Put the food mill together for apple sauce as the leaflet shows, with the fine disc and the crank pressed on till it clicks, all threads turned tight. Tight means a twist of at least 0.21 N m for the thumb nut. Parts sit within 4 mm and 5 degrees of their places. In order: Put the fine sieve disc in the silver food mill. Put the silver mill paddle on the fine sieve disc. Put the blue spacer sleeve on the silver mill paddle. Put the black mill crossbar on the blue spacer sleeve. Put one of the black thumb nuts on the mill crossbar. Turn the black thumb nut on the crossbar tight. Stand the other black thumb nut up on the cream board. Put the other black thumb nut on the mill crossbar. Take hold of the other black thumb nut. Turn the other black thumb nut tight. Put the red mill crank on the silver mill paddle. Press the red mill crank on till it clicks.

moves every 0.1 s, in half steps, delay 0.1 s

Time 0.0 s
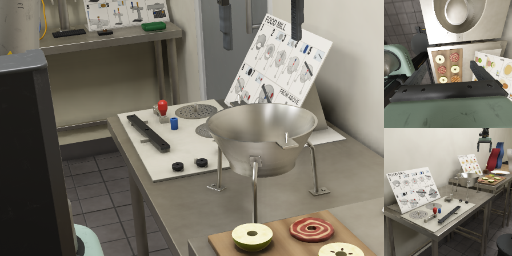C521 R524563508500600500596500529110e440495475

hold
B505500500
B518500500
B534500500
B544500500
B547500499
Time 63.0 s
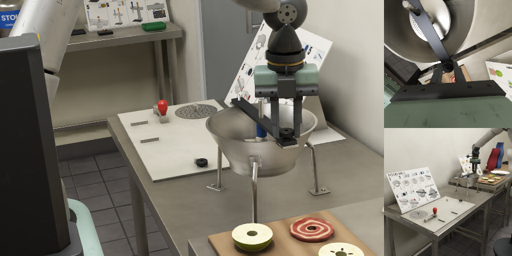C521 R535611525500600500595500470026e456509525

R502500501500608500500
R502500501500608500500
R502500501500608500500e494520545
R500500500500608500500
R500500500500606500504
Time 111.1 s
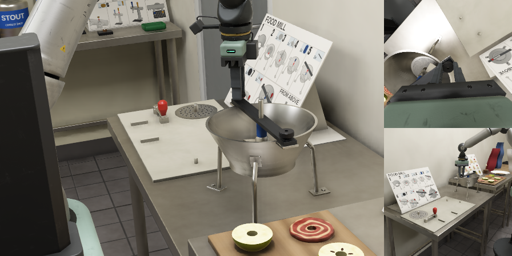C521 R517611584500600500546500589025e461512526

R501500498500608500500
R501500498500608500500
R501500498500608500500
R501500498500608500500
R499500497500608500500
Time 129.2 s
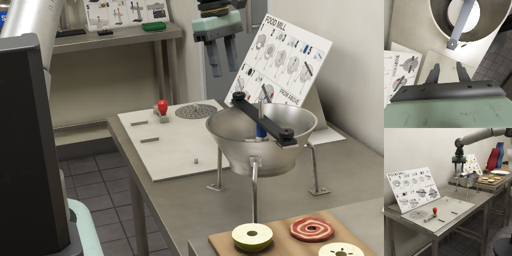C521 R509602601515598486432500426041e433522554

R453516595495464492500
R453518594495464492500
R453522594497464492500
R456526592498464493500
R459530591498466493500
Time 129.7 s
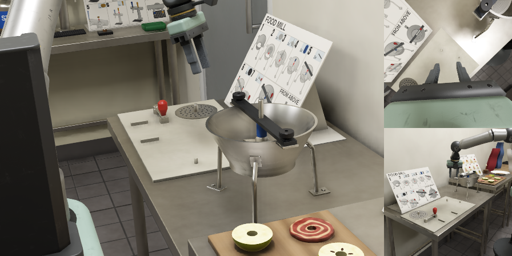C521 R496607627527596489462500408041e427533563

R459536591497464490500
R459538589499464491500
R457540590501464492500
R459542589501464492500
R457544589501464492500
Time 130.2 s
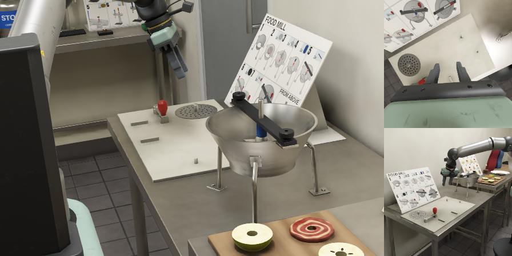C521 R484617652537593498495500400041e425549573

R461542586501464492500
R466540577501464492500
R475538565503464493500
R480534552504464491500
R483532545504464491500
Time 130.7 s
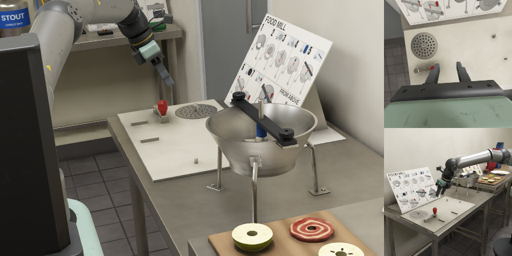C521 R474628673542590513530500405041e425566579

R484532543505464493500
R488534538505466493500
R490544531505472493500
R491556522504478495500
R498564512
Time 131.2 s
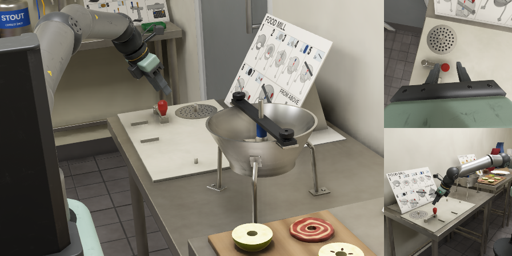C521 R470639683542586529557499418041e424571580

R499560504
R500538500
hold
hold
R500500500500498500500
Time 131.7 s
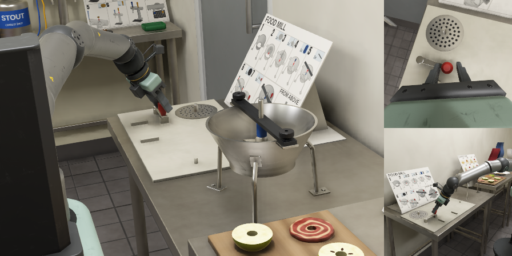C521 R470649684542586531560500420041e424576581

hold
hold
R499500502500500500495
R497500503500500500460
hold
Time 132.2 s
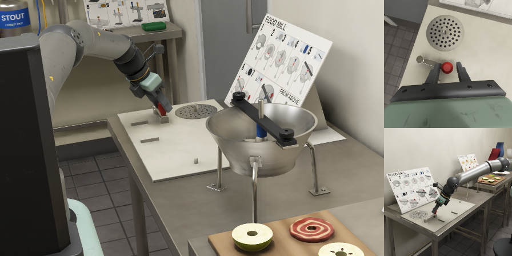C521 R470649684541586531560500420027e424576581

hold
hold
R500494500
R501470498
R504446495
R513436471
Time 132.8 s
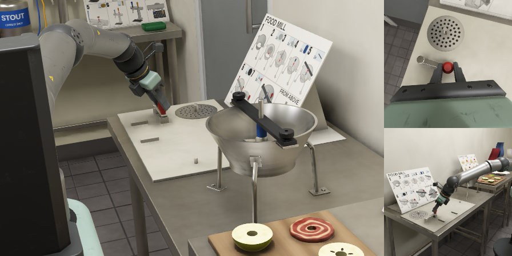C521 R470645684541586531560500420026e424572581

R525440441e472390472
R531444420
R532450412
R535452409
R536452407
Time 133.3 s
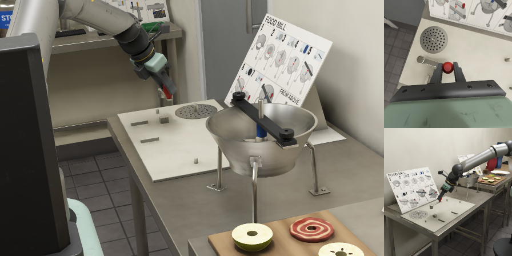C521 R477630666541585532561500420026e419541569

R538454407
R537456409
R538458407
R540460406
R540460406
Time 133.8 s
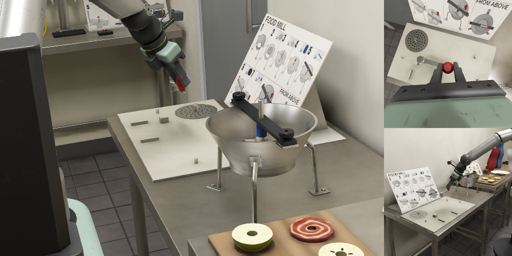C521 R488617640541585532561500420026e422520553

R540462408
R540464406
R538464405
R538464405
R540464406
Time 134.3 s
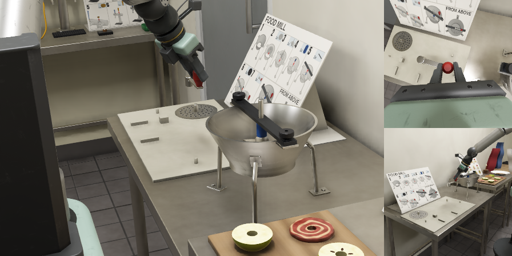C521 R499607614541585531561500420026e427506534

R540464406
R540462406
R538464405
R538466405
R540466406
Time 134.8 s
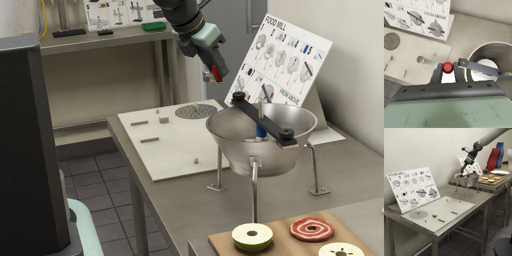C521 R510597587541586531561500420026e431498513

R540466406
R539468404
R539468404
R539468404
R539472404
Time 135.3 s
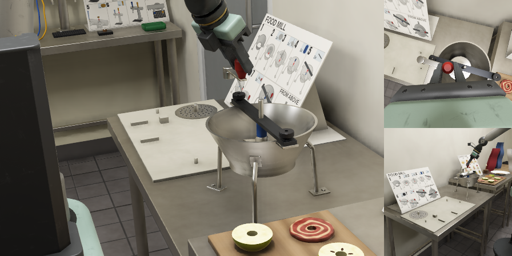C521 R522587561541586531561500420026e431495497

R539476404500502500500
R538486405
R534514423
R525540445
R513532473498502499500
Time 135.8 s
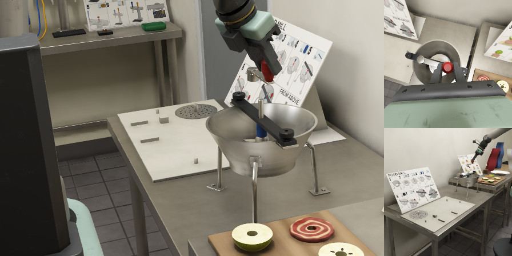C521 R532586537541586531560500420026e432494493

R504510491
hold
hold
R501506503500498500500
R501514503500496500500
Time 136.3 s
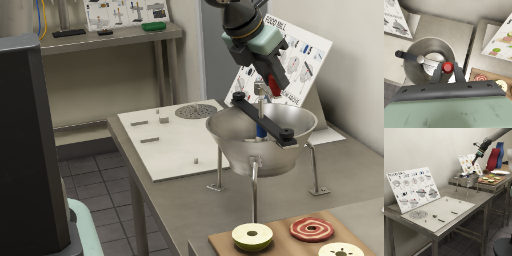C521 R533589535542586530560500420026e433495495

R501520503
R500522500
R500522500
R500520500
R500512500
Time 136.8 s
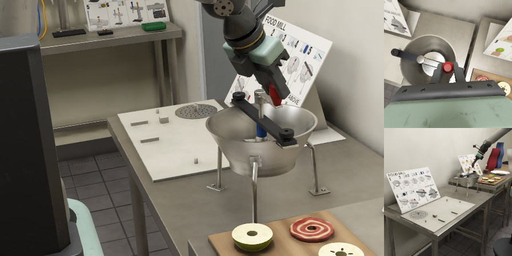C521 R533595535541586531561500421026e436495498

hold
hold
R500500500500500500515
hold
hold
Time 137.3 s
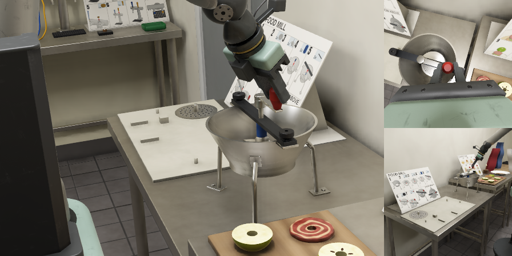C521 R533596535541586531561500421041e436495498

hold
R500494500500498500500
R499464504499494502500
R498434506499488504500
R496434509496478505500
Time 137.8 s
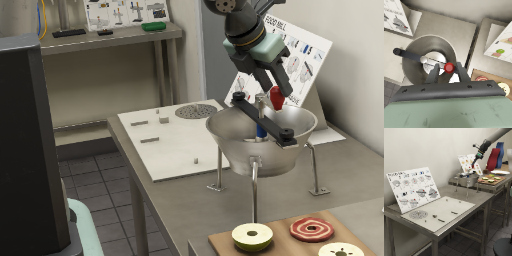C521 R533588536538586533565500424041e434495495

R496452516493468508500
R494472521490466509500
R492486521488466510500
R490496522486466509500
R489502524486468509500
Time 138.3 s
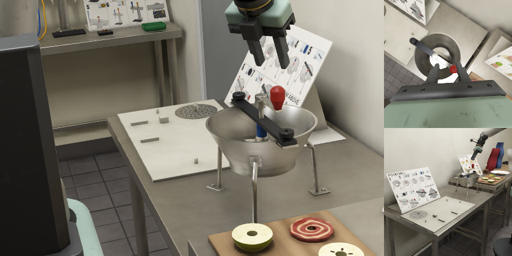C521 R531581541520592533585500448041e437496499

R487506523486468509500
R490508522484468507500
R490508522485468505500
R489510524483466504500
R491514522483466504500
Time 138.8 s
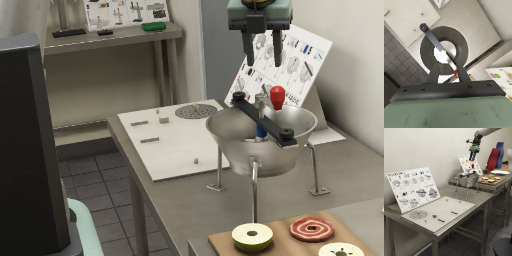C521 R528583547506597522597500477041e442498507

R492516521484468502500
R493518519487468501500
R495522519487466501500
R497530518485466501500
R498540516484468498500
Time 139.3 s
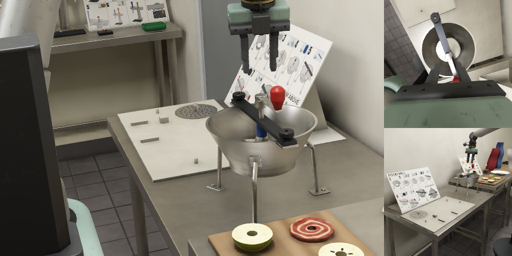C521 R526589552499600508600500510041e447502515

R499550513486472497500
R501556509490478498500
R501538503494488500500
hold
hold
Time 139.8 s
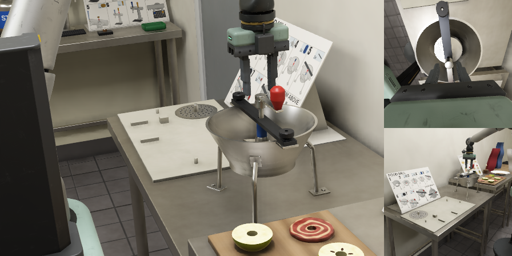C521 R526599554500600500597500526041e450505521

hold
R500500500500500500460
hold
hold
hold
R500502500
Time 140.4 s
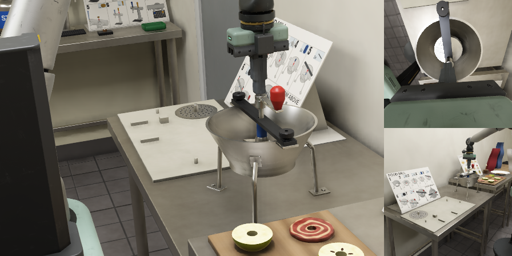C521 R526599554500600500597500526000e450505521

R500510500
R500520500
R500524500
R500530500
R502532501
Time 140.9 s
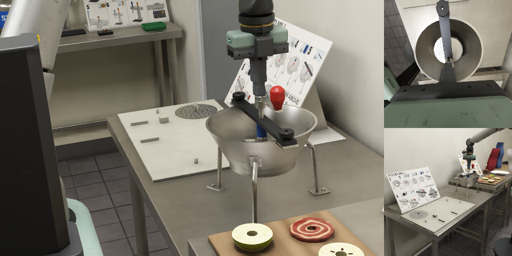C521 R526601554500600500597500526000e451505521

hold
hold
R500520500
R500510500
R500500500
R500490500500500500536
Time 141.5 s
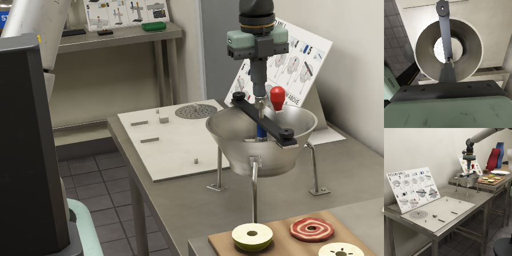C521 R526601554500600500597501526000e450505521

hold
R500494500
hold
R500504500
R500526500
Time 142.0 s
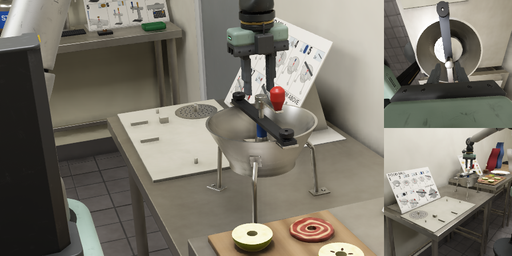C521 R526599554500600500597500526036e450505521

R502546501
R502534501
hold
hold
R500500500
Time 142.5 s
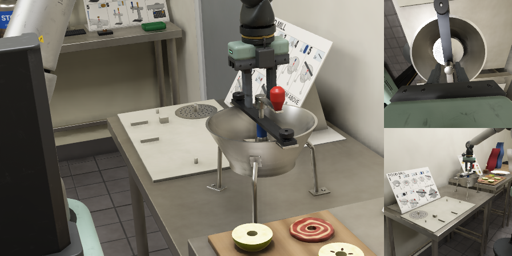C521 R526606554500600500597500526036e452506522

R500500500500500500464
hold
hold
hold
hold
R498496499
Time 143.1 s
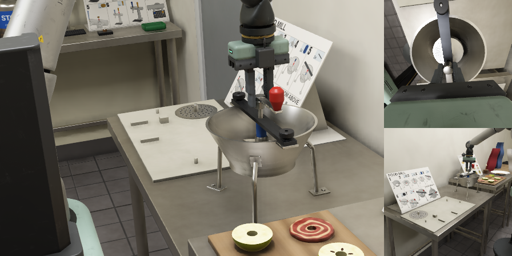C521 R526606554500600500597500526023e452506522

R498492499
hold
R498492499
hold
hold
R498496499
R498500499500500500529
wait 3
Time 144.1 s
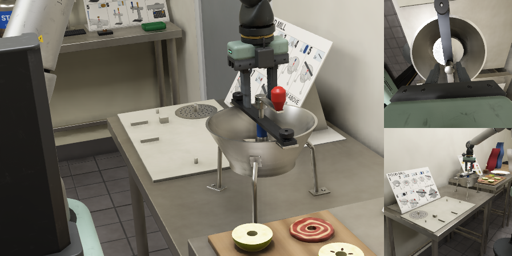C521 R526606554500600500597500526052e452506522

R502496501
R500474500
R498448499
R490438494
R480442486
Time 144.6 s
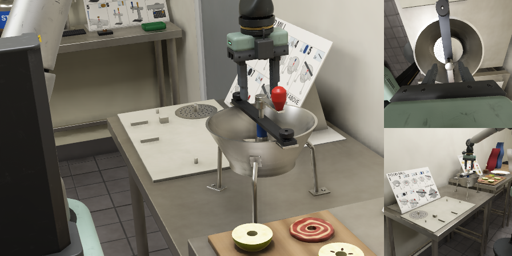C521 R525598554500600500597500526052e449503519

R461452474
R448466469
R465482480
R490494492
hold
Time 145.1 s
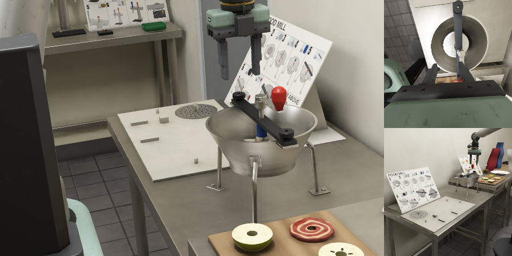C521 R516588548500600500597500526052e441498509

hold
hold
hold
hold
hold
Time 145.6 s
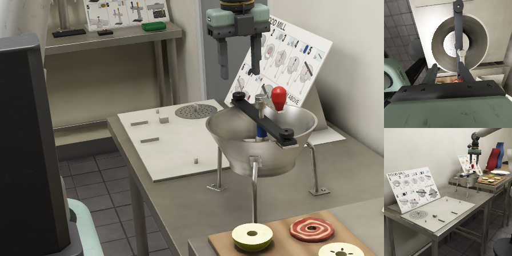C521 R516588548500600500597500526052e441498510

hold
hold
hold
hold
hold
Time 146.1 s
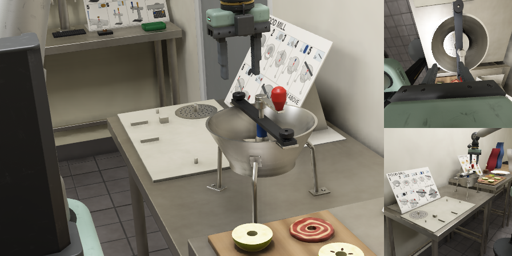C521 R516588548500600500597500526052e441498510

done
